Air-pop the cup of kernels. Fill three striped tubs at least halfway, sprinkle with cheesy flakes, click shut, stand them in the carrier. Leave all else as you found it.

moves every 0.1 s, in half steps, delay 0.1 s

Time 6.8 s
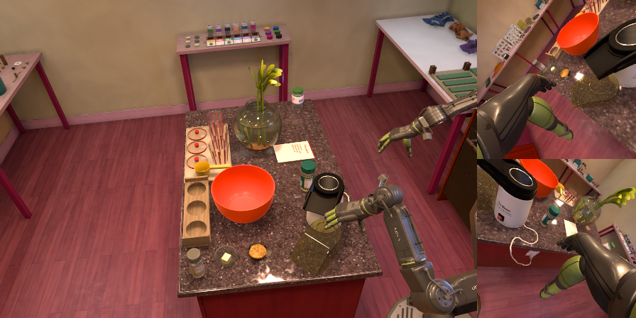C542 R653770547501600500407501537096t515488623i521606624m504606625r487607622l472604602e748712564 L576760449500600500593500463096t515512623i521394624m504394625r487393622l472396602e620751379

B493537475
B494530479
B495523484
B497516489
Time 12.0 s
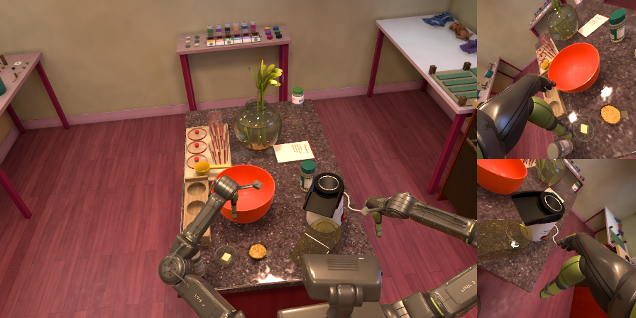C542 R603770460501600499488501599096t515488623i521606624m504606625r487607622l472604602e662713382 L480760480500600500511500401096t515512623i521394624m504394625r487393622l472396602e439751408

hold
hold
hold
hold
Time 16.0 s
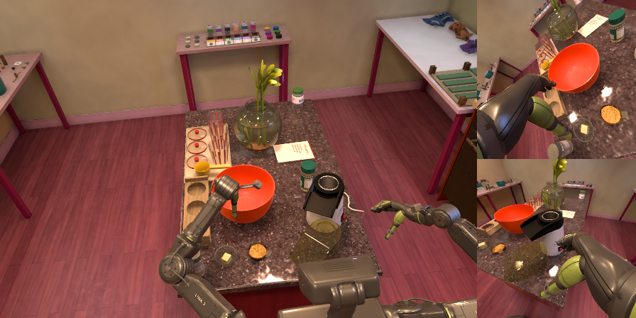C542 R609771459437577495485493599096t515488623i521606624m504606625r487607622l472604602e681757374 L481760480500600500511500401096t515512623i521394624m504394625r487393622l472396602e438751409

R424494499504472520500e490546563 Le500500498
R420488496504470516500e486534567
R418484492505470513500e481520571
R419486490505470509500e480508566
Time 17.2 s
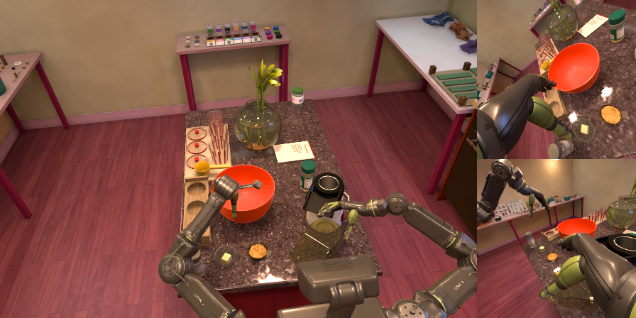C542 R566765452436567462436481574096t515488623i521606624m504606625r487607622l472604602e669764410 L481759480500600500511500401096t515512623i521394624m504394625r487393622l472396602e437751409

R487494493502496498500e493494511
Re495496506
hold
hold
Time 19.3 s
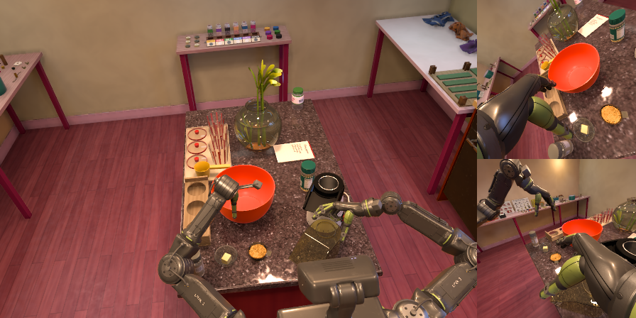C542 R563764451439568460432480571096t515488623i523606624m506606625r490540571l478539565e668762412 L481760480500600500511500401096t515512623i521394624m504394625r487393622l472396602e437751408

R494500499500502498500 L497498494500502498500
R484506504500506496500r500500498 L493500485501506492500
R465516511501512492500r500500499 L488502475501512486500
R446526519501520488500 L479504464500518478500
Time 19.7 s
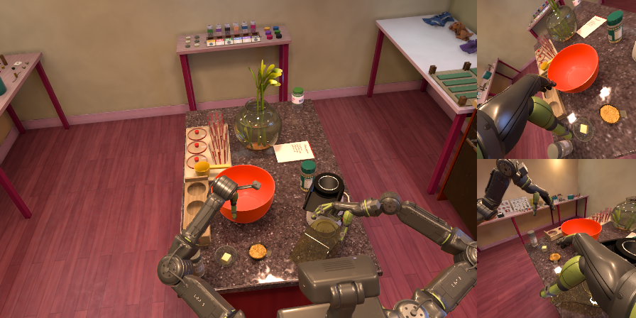C542 R562765452439569462434482572096t515489623i523606624m506606625r490540567l479539559e667762413 L480760479502600500509500400096t515512623i521394624m504394625r487393622l472396602e436752407

R431534524500526484500 L474504455501522472500
R425536525500528480500 L474504451501522470500
R425536525502530480500 L476504452501524472500
R427538527502530482500e431458554 L476504454501524472500
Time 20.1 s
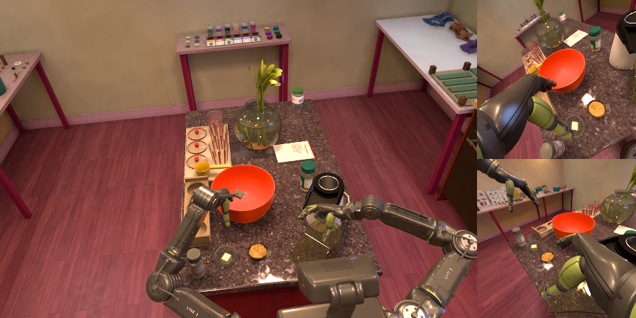C542 R548773458442576472445489583096t515489623i523606624m506606625r490540566l479539559e659757422 L477761471521598499494500400096t515512623i521394624m504394625r487393622l472396602e427758397

R429538527500530482500 L478504454501524470500
R429538527500530480500 L480504452501524470500
R427538529500532480500 L478504452501524470500
R427538529502532482500 L478506454501524472500
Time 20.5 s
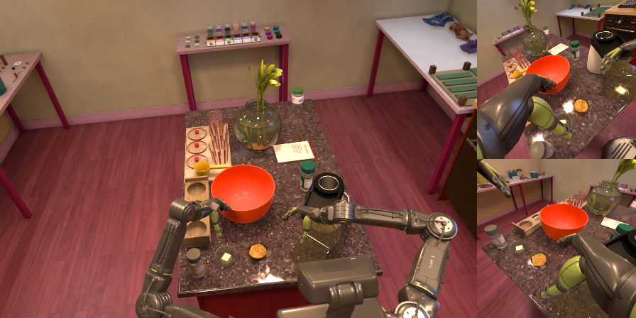C542 R533782464448584484464496593096t515489623i523606624m506606625r490540566l479539559e642749434 L472762461541591494476504403096t515512623i521394624m504394625r487393622l472396602e420765385

R427538527502530482500 L480506454501524472500
R429540527500530480500 L482504454501524470500
R437546524500526482500e383496521 L482504454501524472500
R446552519501522486500e400506513 L484506456498522474500
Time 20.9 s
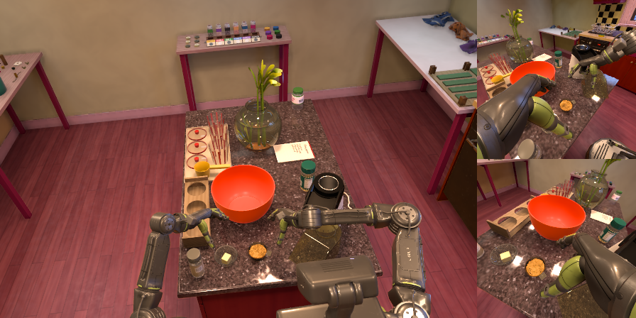C542 R517791472459591494486500599096t515489623i523606624m506605625r490540566l479539559e617747442 L468763450558580485461512409096t515512623i521394624m504394625r487393622l472396602e417769374

R463562513501516492500e427522509 L489504465500518478500
R477572506500508496500e453534508 L494502475500514484500
R490564501 L500500484499508492500
R496544500
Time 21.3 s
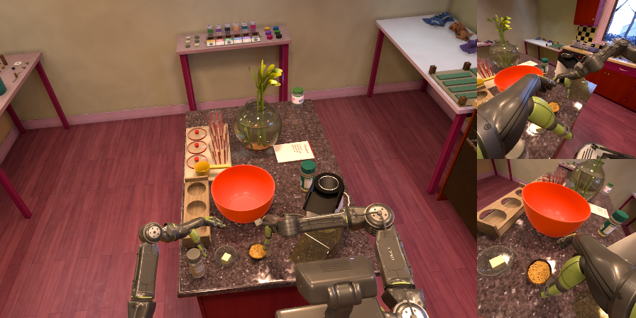C542 R507805475466594499497500600096t515489623i523606624m506605625r490540566l479539559e601750445 L465764443568569476451519415096t515512623i521394624m504394625r487393622l472396602e416771368

R498524498
R500508496
hold
hold
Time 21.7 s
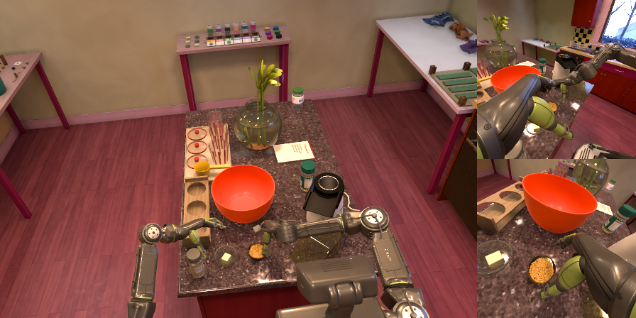C542 R506812476466594499498500600096t515489623i523606624m506605625r490540566l479539559e600754445 L465764442569568475450520416096t515512623i521394624m504394625r487393622l472396602e415771367

hold
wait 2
R506496499 L504496496
L506496497
hold
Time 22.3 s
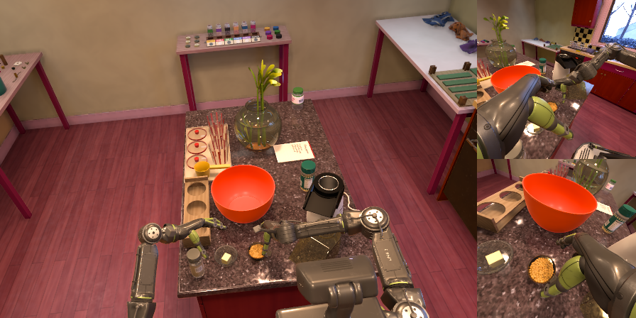C542 R506812476466594499497500600096t515489623i523606624m506605625r490540566l479539559e600754445 L465764442569568475450519415096t515512623i521394624m504394625r487393622l472396602e415771367

hold
hold
hold
hold
R502498498
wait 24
R500508498
R496520498
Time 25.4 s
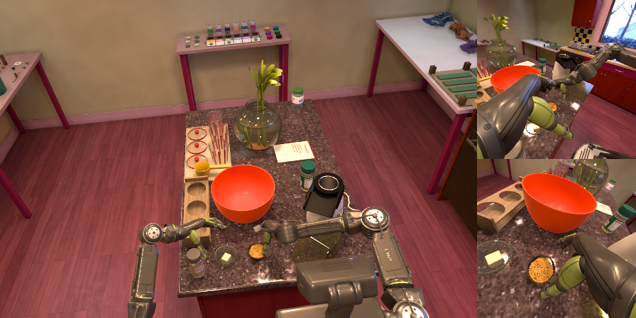C542 R507812476466594499497500600096t515489623i523606624m506605625r490540566l479539559e600754445 L465764442569568475450519415096t515512623i521394624m504394625r487393622l472396602e415771367

R492534499
R490544501500502500500e478522500
R488544499 Le500500500
R488538497 L502496496
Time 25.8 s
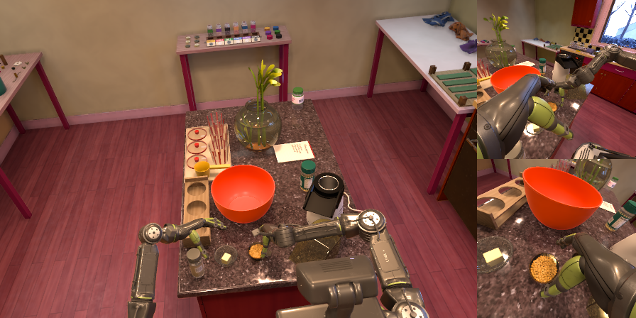C542 R505819476466594499498500600096t515489623i523606624m506605625r490540566l479539559e597758446 L465764442569568475450519415096t515512623i521394624m504394625r487393622l472396602e415771368

R490534499502500500500
R490534497
R492524497
R496516498
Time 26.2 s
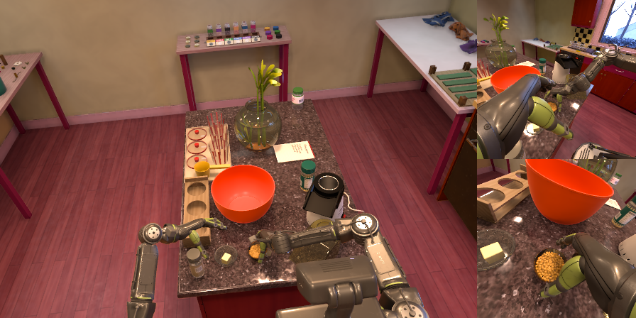C542 R502828476466594500498500600096t515489623i523606624m506605625r490540566l479539559e593763445 L465764442569568475450519415096t515512623i521394624m504394625r487393622l472396602e415771367

R500506498
hold
hold
hold
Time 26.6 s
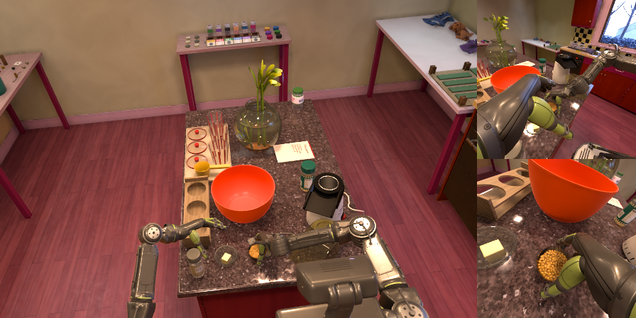C542 R501830476466594500498500600096t515489623i523606624m506605625r490540566l479539559e592765445 L465764442569568475450519415096t515512623i521394624m504394625r487393622l472396602e415771367

Rt500510501i500492501m500495500
hold
Ri501493501m500495500
Rt500507500i501495500m500495500
R502498498t500507500i500495500m500495500
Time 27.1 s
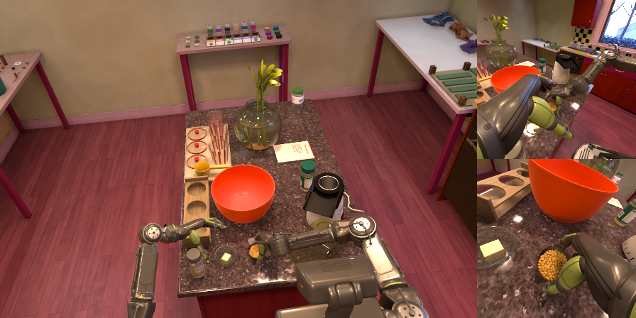C542 R501830476466594500498500600085t515499624i524597626m506600625r490540566l479539559e592765445 L465764442569568475450519415096t515512623i521394624m504394625r487393622l472396602e415771367

Rt500507500i500496500m500495500
Rt500507500i500496500m500495500
Rt500502500i500495500m500495500
Ri500501500m500495500
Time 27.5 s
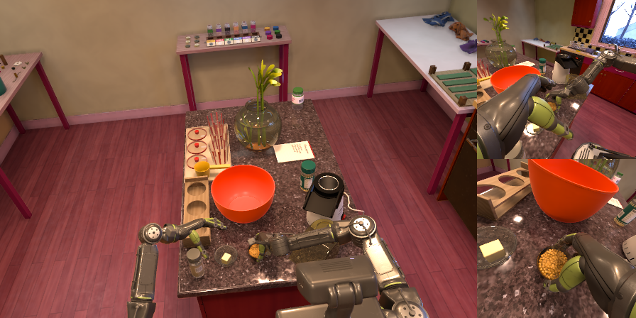C542 R501830476466594500498500600073t515505624i524592625m506594625r490540566l479539559e592765445 L465764442569568475450519415096t515512623i521394624m504394625r487393622l472396602e415771367

Ri500501500m500495500
Rm500499500
Rt500508500i500496500m500498500r500500499
Rt500515500i499492500m500495499r500500497l500501498
Rt501520499i499490500m500491499l501500497
Rr500500497l501500497
Rt501520499i499490501m500490500r500500497l501500497
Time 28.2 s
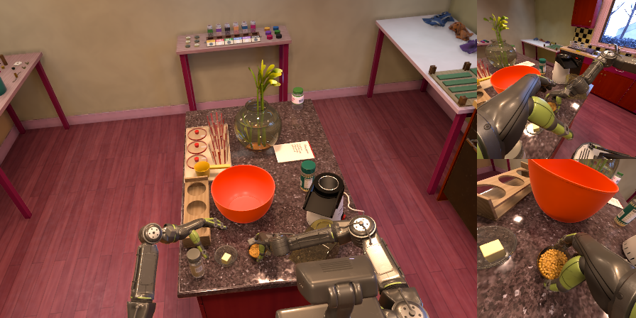C542 R501830476466594500498500600070t515506624i524591625m506591625r490540564l479539558e592765445 L465764442569568475450519415096t515512623i521394624m504394625r487393622l472396602e415771367

Rr500500497
Rr500500497l500500498
Rr500500497l500500498
R502494498
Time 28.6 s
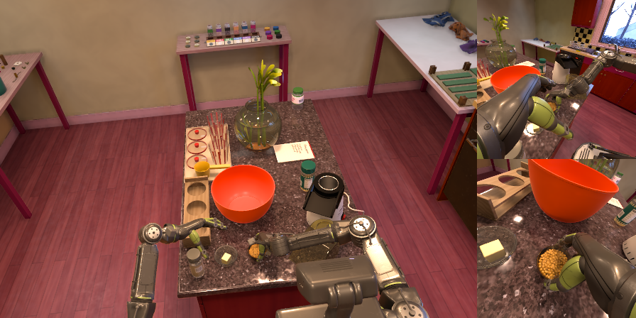C542 R501830476466594500498500600069t515507624i524591625m506590626r490540561l479539555e592765445 L465764442569568475450519415096t515512623i521394624m504394625r487393622l472396602e415771367

R502490498r500501497l500501498
R504478498
R506460499
R506440501
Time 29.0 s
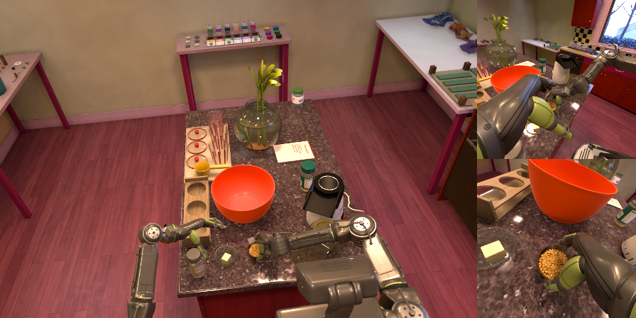C542 R501828476466594500498500600069t515507624i524591626m506590626r490541557l479540552e593764445 L465764442569568475450519415096t515512623i521394624m504394625r487393622l472396602e415771367

R508420503500498500500r499501499l500501499e508456499
R512406503e512446497
R516396505500498500500e519440494
R516394505r500502499l500501500
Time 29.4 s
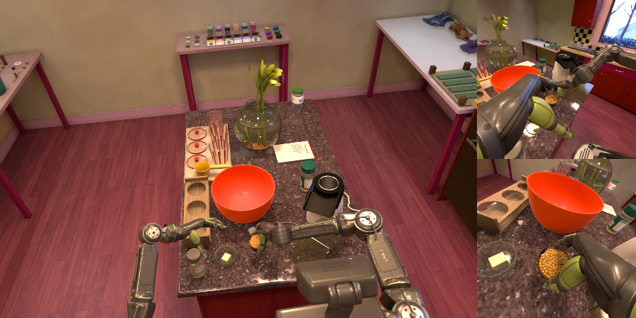C542 R502812477466594499497500600069t515507624i524591626m506590626r490541557l478541551e596755445 L465764442569568475450519415096t515512623i521394624m504394625r487393622l472396602e415770367

R514394505500498500500
R519396508500496500500
R531406515e523460490
R548418525e535464489
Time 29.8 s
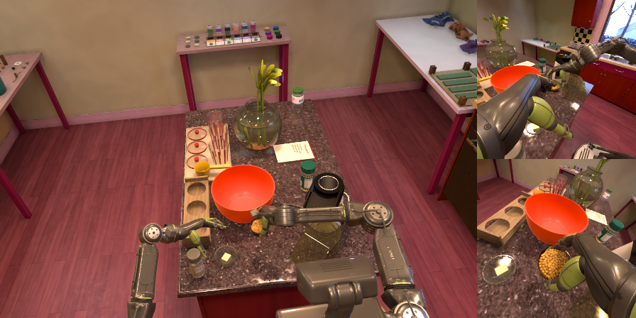C542 R505790478466594499495500600069t515507624i524591626m506590626r490543556l478542551e600744443 L465764442569568475450519415096t515512623i521394624m504394625r487393622l472396602e415771367

R565432532500498500500e549476491
R579444540500496500500e559490492
R584448544e559494492
R586452544500498500500e555494489
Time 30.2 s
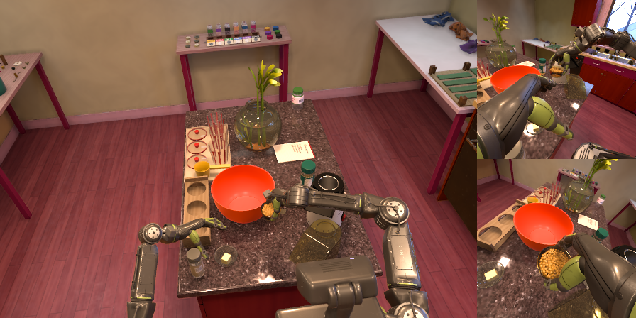C542 R518775485466594498493500600069t515507624i524591626m506590626r490543556l478542551e611738441 L465764442569568475450519415096t515512623i521394624m504394625r487393622l472396602e415771367

R588458542500498500500
R590472543500498500500
R595484541500498500500
R599494539
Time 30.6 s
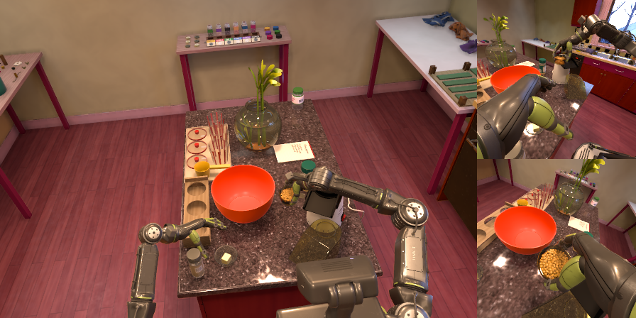C542 R537767495466594497492500600069t515507624i524591626m506590626r490543556l478542551e624738439 L465764442569568475450519415096t515512623i521394624m504394625r487393622l472396602e415771367

R601498540500498500500e552516485
R601498540e546514484
R599498539e540516486
R599498539e533516489
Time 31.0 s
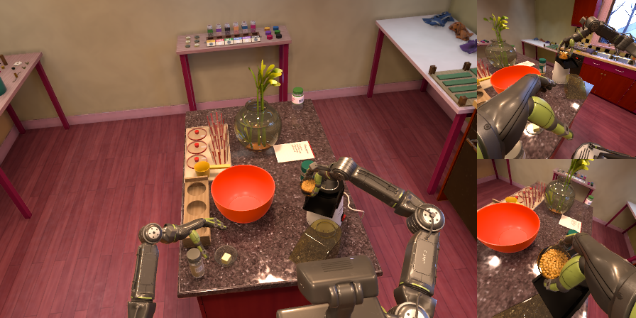C542 R558766504466594496490500600069t515507624i524591626m506590626r490543556l478542551e635742435 L465764442569568475450519415096t515512623i521394624m504394625r487393622l472396602e415771367

R599498539e527516490
R599500539500498500500e521514492
R595500537
R583498532
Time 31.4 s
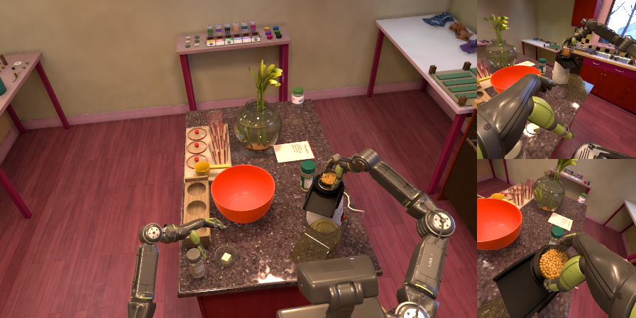C542 R579766514466594496489500599069t515507624i524591626m506590626r490543556l478542551e642746433 L465764442569568475450519415096t515512623i521394624m504394625r487393622l472396602e415771367

R562500522
R537498512500500498500
R514496503
R502496498
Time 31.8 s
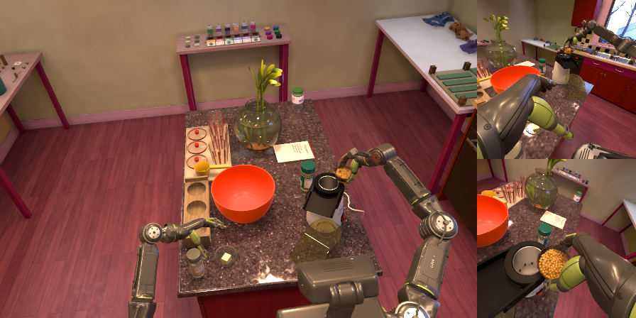C542 R593766519466594496489500599069t515507624i524591626m506590626r490543556l478542551e644747432 L465764442569568475450519415096t515512623i521394624m504394625r487393622l472396602e415771367

hold
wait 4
R500498496
hold
hold
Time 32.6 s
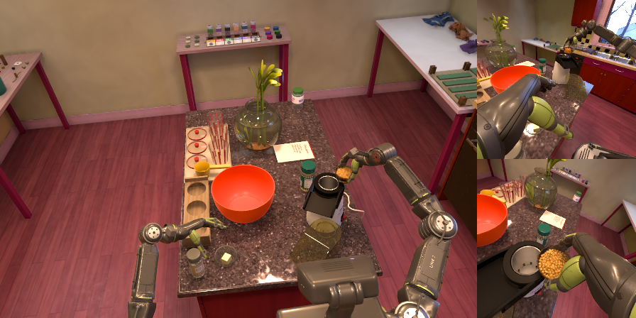C542 R593766519466594496489500599069t515507624i524591626m506590626r490543556l478542551e644747432 L465764442569568475450519415096t515512623i521394624m504394625r487393622l472396602e415771367

R500496500500496496500
R498494502503492490500
R494492503506488482500
R491492505508482477500
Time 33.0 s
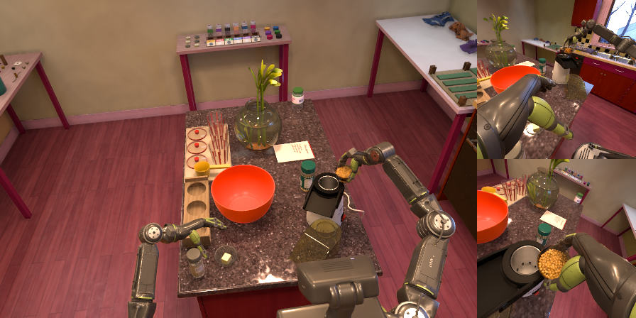C542 R592766520471596496485499599069t515507624i524591626m506590626r490543556l478542551e642747433 L465764442569568475450519415096t515512623i521394624m504394625r487393622l472396602e415771367

R489492507509480473500
R491492507509480471500
R491490505509478471500
R491490505509478471500
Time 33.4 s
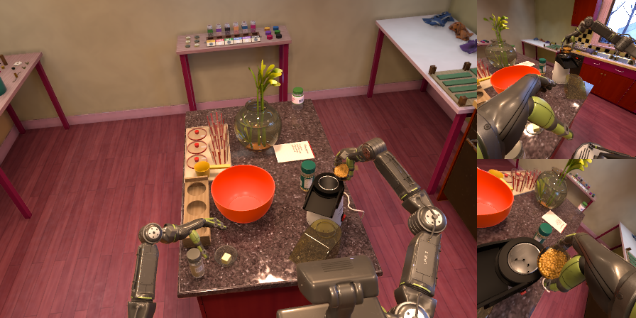C542 R591765522492600500470498595069t515507624i524591626m506590626r490543556l478542551e636744436 L465764442569568475450519415096t515512623i521394624m504394625r487393622l472396602e415771367

R491492507511480471500
R491494505511480471500e476484504
R492494503513478471500
R490492503515478473500
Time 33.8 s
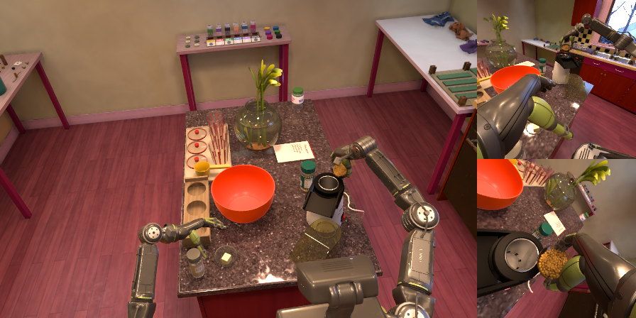C542 R589764524514599508455499589069t515507624i524591626m506590626r490543556l478542551e630741437 L465764442569568475450519415096t515512623i521394624m504394625r487393622l472396602e415771367

R490494501515480473500
R490494499516480475500
R490496499518480478500
R490498497516480479500
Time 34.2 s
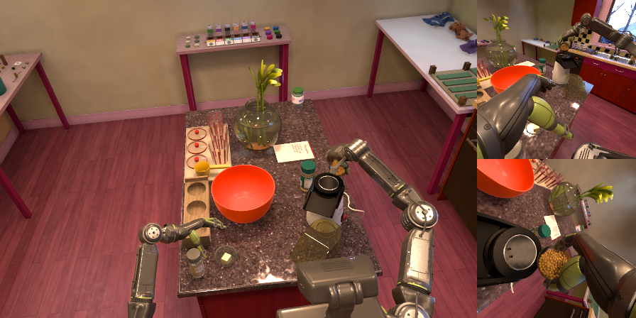C542 R587763526530592523441499581069t515507624i524591626m506590626r490543556l478542551e629739437 L465764442569568475450519415096t515512623i521394624m504394625r487393622l472396602e415771367

R490498497516482481500
R492498495516484481500
R492498495516484483500
R492498495518484484500
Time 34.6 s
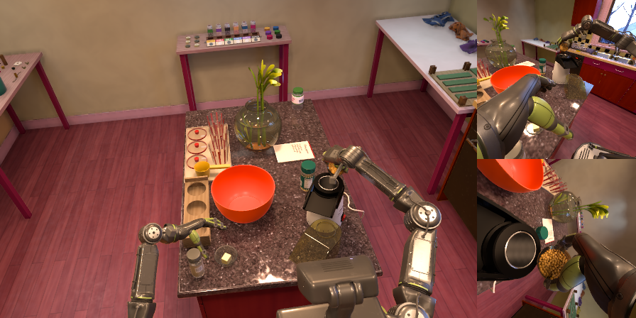C542 R585763526540584538431500572069t515507624i524591626m506590626r490543556l478542551e631739436 L465764442569568475450519415096t515512623i521394624m504394625r487393622l472396602e415771367

R493500493518484484500
R493502493517484486500
R493502493517484488500e517500492
R493502491517484488500
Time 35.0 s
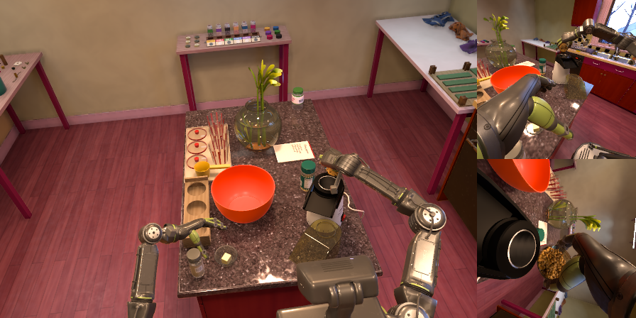C542 R583763526543572554422499563069t515507624i524591626m506590626r490543556l478542551e635740435 L465764442569568475450519415096t515512623i521394624m504394625r487393622l472396602e415771367

R493502491519484486500
R495506491519484486500
R495506491519482488500
R495504491519484488500
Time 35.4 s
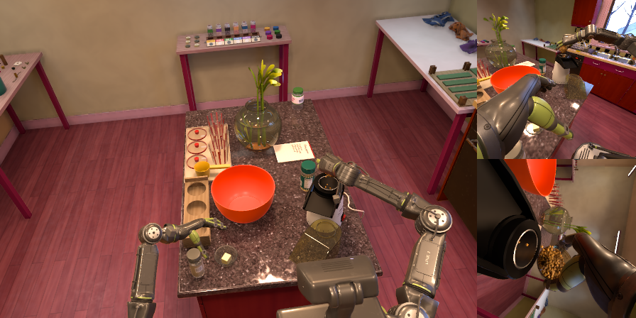C542 R581764525543559569415499553069t515507624i524591626m506590626r490543556l478542551e639741433 L465764442569568475450519415096t515512623i521394624m504394625r487393622l472396602e415771367

R495504491521484490500
R495506489521484490500
R497506490521484490500
R497504490521484490500
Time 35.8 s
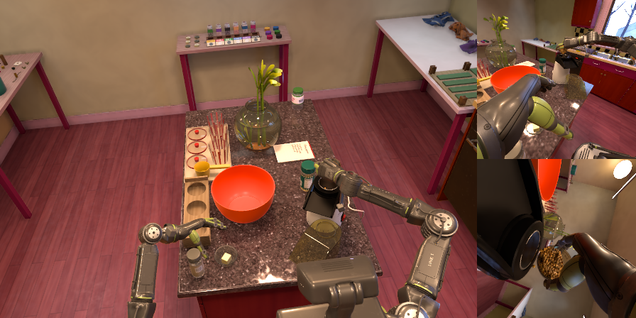C542 R579765524538544582409499542069t515507624i524591626m506590626r490543556l478542551e644744431 L465764442569568475450519415096t515512623i521394624m504394625r487393622l472396602e415771367

R497504488521484492500
R497504488523484492500
R499502488523484494500
R499502486523484494500
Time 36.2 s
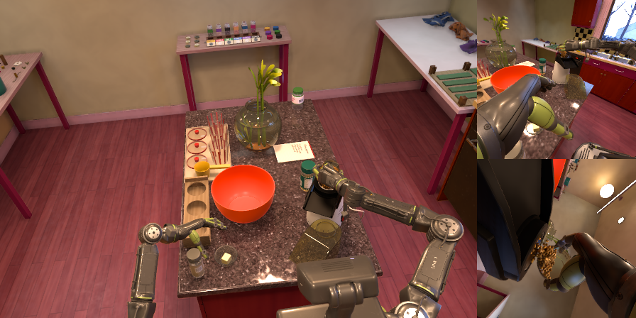C542 R577765523529527592405499531069t515507624i524591626m506590626r490543556l478542551e649750429 L465764442569568475450519415096t515512623i521394624m504394625r487393622l472396602e415771367

R501502486523484494500
R501502486521484494500
R499500490518486496500
R499500492516488496500
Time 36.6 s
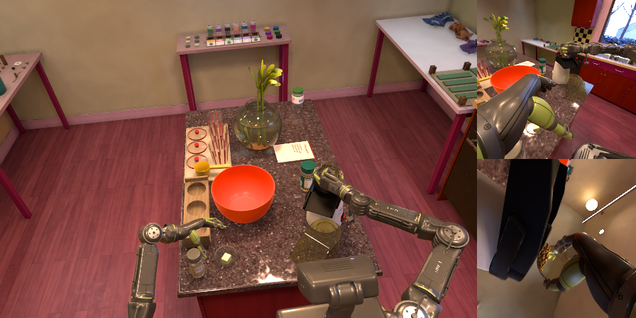C542 R577765520519511598402499519069t515507624i524591626m506590626r490543556l478542551e653756427 L465764442569568475450519415096t515512623i521394624m504394625r487393622l472396602e415771367

R501500494510492497500
hold
R502498496502500500500
hold
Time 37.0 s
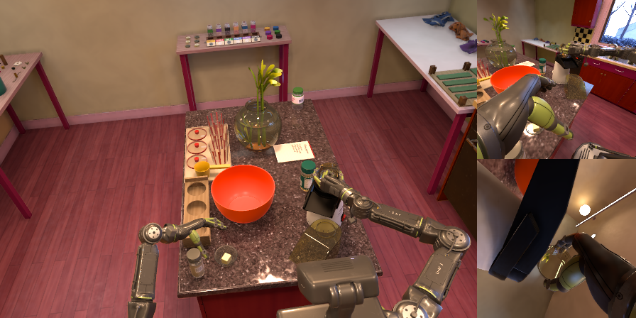C542 R576765520514504599401500514069t515507624i524591626m506590626r490543556l478542551e655760426 L465764442569568475450519415096t515512623i521394624m504394625r487393622l472396602e415771367

R502498498
hold
hold
hold
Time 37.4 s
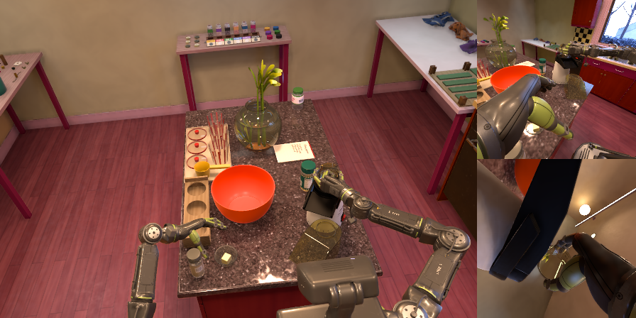C542 R576765520515504599401500515069t515507624i524591626m506590626r490543556l478542551e655760426 L465764442569568475450519415096t515512623i521394624m504394625r487393622l472396602e415771367

hold
hold
R500496498496502502500
R496494498489506505500
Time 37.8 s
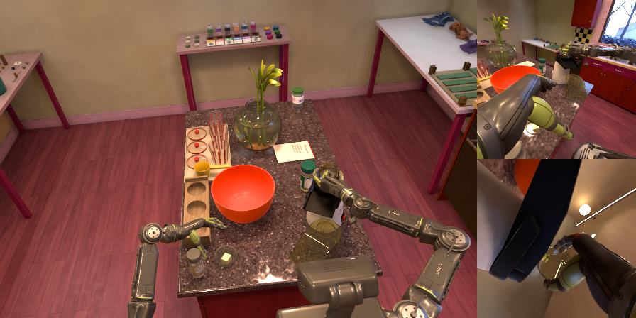C542 R576765520515504599401500515069t515507624i524591626m506590626r490543556l478542551e655760426 L465764442569568475450519415096t515512623i521394624m504394625r487393622l472396602e415771367

R492490495483512508500
R490490495477518510500e474458516
R488488495471520511500e466452519
R488486495471522511500
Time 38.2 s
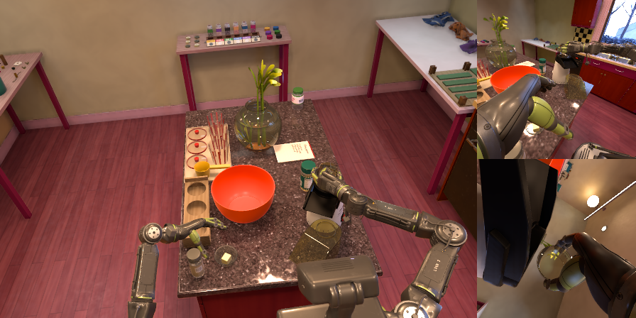C542 R574764519524519595403497525069t515507624i524591626m506590626r490543556l478542551e652754428 L465764442569568475450519415096t515512623i521394624m504394625r487393622l472396602e415771367

R488488495471522511500
R488488497471522511500
R490486499471522511500
R490488497471520513500
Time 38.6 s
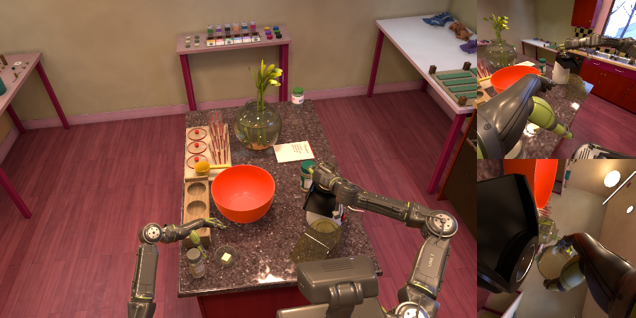C542 R572763519536542583409496541069t515507624i524591626m506590626r490543556l478542551e644746432 L465764442569568475450519415096t515512623i521394624m504394625r487393622l472396602e415771367

R488488495471520513500
R486488495473520513500
R479492488476520518500
R470496481478520522500
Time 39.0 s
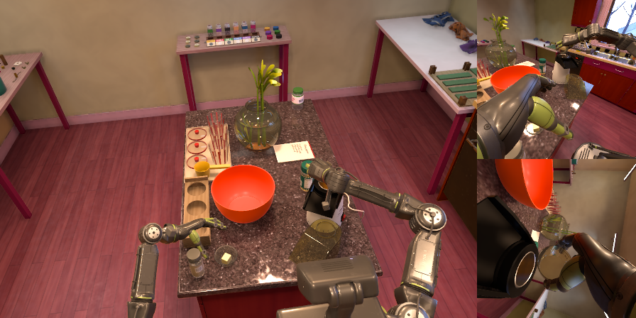C542 R569762517542562566417498555069t515507624i524591626m506590626r490543556l478542551e635741435 L465764442569568475450519415096t515512623i521394624m504394625r487393622l472396602e415771367

R462498474482520524500e461486510
R457500470483520527500
R453500465483520529500
R453502465483520529500
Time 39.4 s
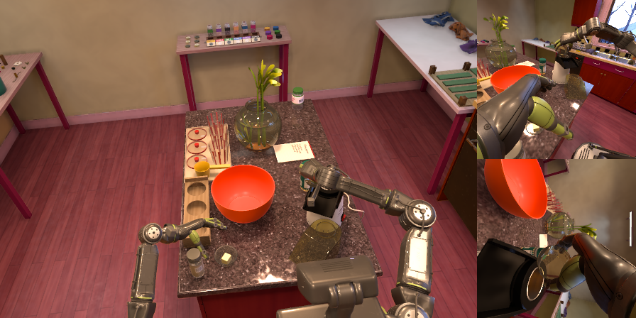C542 R559763511537579549427492568069t515507624i524591626m506590626r490543556l478542551e627738437 L465764442569568475450519415096t515512623i521394624m504394625r487393622l472396602e415771367

R455502468485520529500
R455502468485520529500
R455502468483518527500
R457502468483518527500e473498506
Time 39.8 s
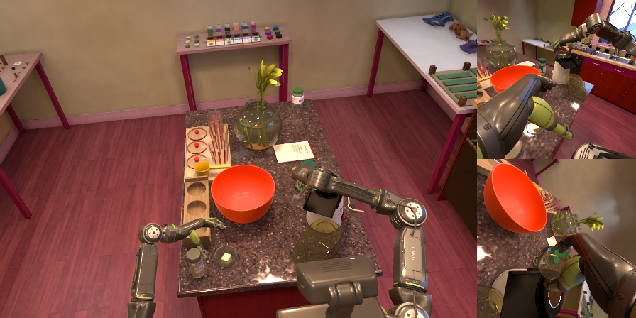C542 R548764504526590534440487579069t515507624i524591626m506590626r490543556l478542551e621738439 L465764442569568475450519415096t515512623i521394624m504394625r487393622l472396602e415771367

R457502468483520529500e473498506
R455504468485520529500e473502506
R455508468485520529500
R451510465483520529500
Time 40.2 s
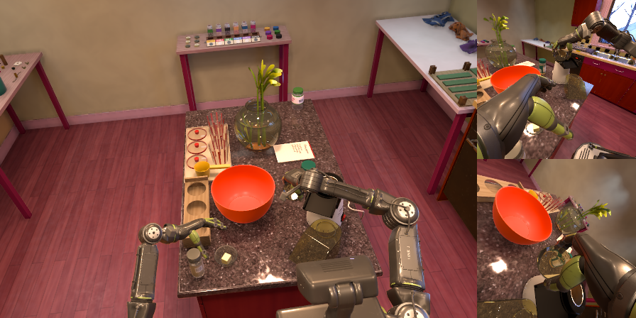C542 R537766496510597520456486589069t515507624i524591626m506590626r490543556l478542551e616738440 L465764442569568475450519415096t515512623i521394624m504394625r487393622l472396602e415771367

R447518465483520529500
R445530465485520527500
R443536464485520527500
R439538462485520529500
